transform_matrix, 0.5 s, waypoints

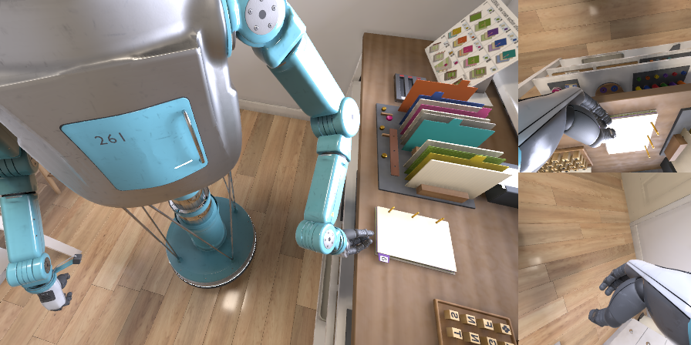R 145 -444 619, -51 -21 -84, 86 -24 -46, 40, tips 15 19 125, 21 74 125, 4 75 126. L 369 452 811, 6 99 -14, -23 15 96, 9, tips 15 -35 124, 19 -59 125, 5 -59 125. Base. Camera 467 98 1464, -51 19 -84, 35 94 0
right matrix: 0.103 0.856 -0.507 0.145 0.950 -0.236 -0.205 -0.444 -0.295 -0.460 -0.837 0.619; gripper: 0.040; thumb: 0.015 0.019 0.125; index: 0.021 0.074 0.125; middle: 0.004 0.075 0.126
left matrix: -0.972 -0.230 0.055 0.369 0.021 0.151 0.988 0.452 -0.235 0.961 -0.142 0.811; gripper: 0.009; thumb: 0.015 -0.035 0.124; index: 0.019 -0.059 0.125; middle: 0.005 -0.059 0.125
base: 0.000 0.000 0.000

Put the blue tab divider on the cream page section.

right matrix: 0.103 0.858 -0.503 0.145 0.950 -0.234 -0.205 -0.444 -0.294 -0.457 -0.840 0.620; gripper: 0.041; index: 0.021 0.074 0.126; middle: 0.004 0.074 0.125
left matrix: -0.972 -0.229 0.053 0.367 0.019 0.149 0.989 0.448 -0.234 0.962 -0.140 0.813; gripper: 0.012; thumb: 0.015 -0.033 0.124; index: 0.021 -0.060 0.125; middle: 0.004 -0.060 0.125
